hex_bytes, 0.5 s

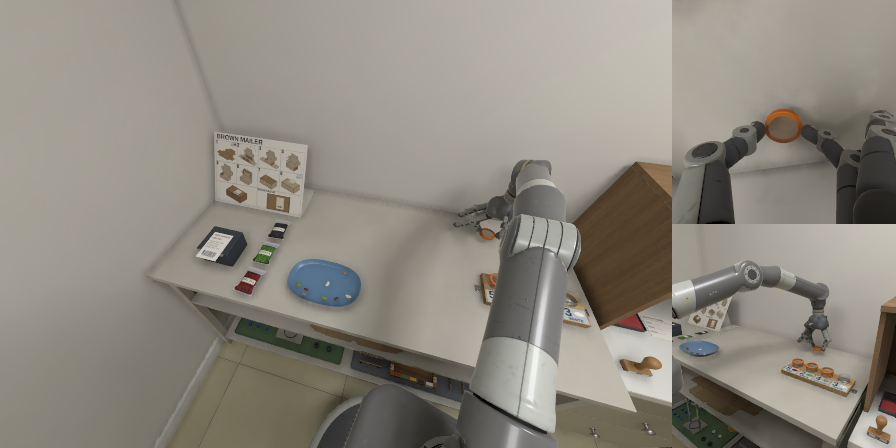R 588 710 627, 5 99 9, -87 0 50, 47, tips 0 -37 176, 30 115 166, 0 34 178, -30 111 167. Base. Camera 764, 0 73 68, 100 0 0

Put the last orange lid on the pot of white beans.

8F95F86298067F1981C98800800800800800800800800800800800800800800800
